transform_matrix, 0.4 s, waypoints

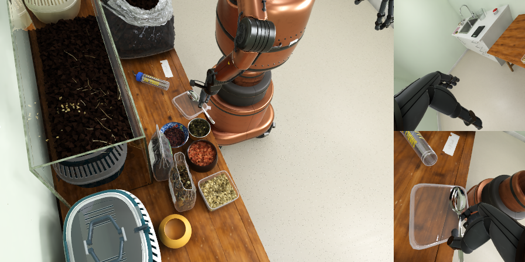R 229 -357 16, 36 -44 -82, -75 38 -54, 12, tips 14 23 91, 14 58 94, 5 36 62, -8 34 55. L 462 -12 631, 0 0 -100, -100 0 0, 81, tips 13 10 103, 18 -89 104, 3 -89 105, -11 -90 102. Camera 929 -712 1180, -44 23 -87, 35 93 7
right matrix: -0.547 -0.755 0.362 0.229 -0.813 0.376 -0.445 -0.357 0.200 -0.537 -0.819 0.016; gripper: 0.012; thumb: 0.014 0.023 0.091; index: 0.014 0.058 0.094; middle: 0.005 0.036 0.062; ring: -0.008 0.034 0.055
left matrix: -0.002 -1.000 -0.001 0.462 -1.000 0.002 -0.003 -0.012 0.003 0.001 -1.000 0.631; gripper: 0.081; thumb: 0.013 0.010 0.103; index: 0.018 -0.089 0.104; middle: 0.003 -0.089 0.105; ring: -0.011 -0.090 0.102

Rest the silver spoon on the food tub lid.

right matrix: -0.546 -0.752 0.368 0.226 -0.813 0.370 -0.450 -0.368 0.202 -0.545 -0.814 0.016; gripper: 0.013; thumb: 0.015 0.023 0.091; index: 0.013 0.061 0.094
left matrix: -0.002 -1.000 -0.001 0.462 -1.000 0.002 -0.002 -0.013 0.002 0.001 -1.000 0.631
